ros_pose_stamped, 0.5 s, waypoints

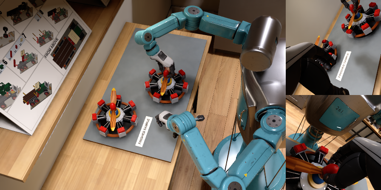R 505 -148 163, 0 0 -100, -84 54 0, 20, tips 14 31 124, 21 65 126, 4 66 125. L 496 201 215, 0 1 -100, -62 78 1, 63, tips 15 -8 124, 21 -86 125, 4 -86 126. Base. Camera 491 908 1427, 8 -59 -81, -100 -3 -7
right_pose: {position: {x: 0.5050, y: -0.1476, z: 0.1627}, orientation: {x: -0.482, y: 0.876, z: 0.000, w: 0.001}}
right_gripper: {position: 0.0198}
right_thumb: {thumb_x: 0.0145, thumb_y: 0.0306, thumb_z: 0.1240}
right_index: {index_x: 0.0214, index_y: 0.0651, index_z: 0.1256}
right_middle: {middle_x: 0.0037, middle_y: 0.0658, middle_z: 0.1252}
left_pose: {position: {x: 0.4960, y: 0.2014, z: 0.2151}, orientation: {x: 0.330, y: -0.944, z: -0.003, w: 0.000}}
left_gripper: {position: 0.0629}
left_thumb: {thumb_x: 0.0151, thumb_y: -0.0077, thumb_z: 0.1242}
left_index: {index_x: 0.0212, index_y: -0.0856, index_z: 0.1253}
left_middle: {middle_x: 0.0038, middle_y: -0.0855, middle_z: 0.1255}
base: {forward: 0.0000, left: 0.0000, turn_left: 0.000}

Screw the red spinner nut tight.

right_pose: {position: {x: 0.5027, y: -0.1480, z: 0.1626}, orientation: {x: 0.001, y: 1.000, z: -0.003, w: -0.001}}
right_gripper: {position: 0.0051}
right_thumb: {thumb_x: 0.0158, thumb_y: 0.0423, thumb_z: 0.1209}
right_index: {index_x: 0.0202, index_y: 0.0553, index_z: 0.1226}
right_middle: {middle_x: 0.0047, middle_y: 0.0608, middle_z: 0.1232}
left_pose: {position: {x: 0.4962, y: 0.2011, z: 0.2152}, orientation: {x: 0.330, y: -0.944, z: -0.003, w: 0.000}}
left_gripper: {position: 0.0630}
left_thumb: {thumb_x: 0.0151, thumb_y: -0.0074, thumb_z: 0.1242}
left_index: {index_x: 0.0212, index_y: -0.0852, index_z: 0.1252}
left_middle: {middle_x: 0.0038, middle_y: -0.0857, middle_z: 0.1256}
base: {forward: 0.0001, left: 0.0000, turn_left: 0.000}
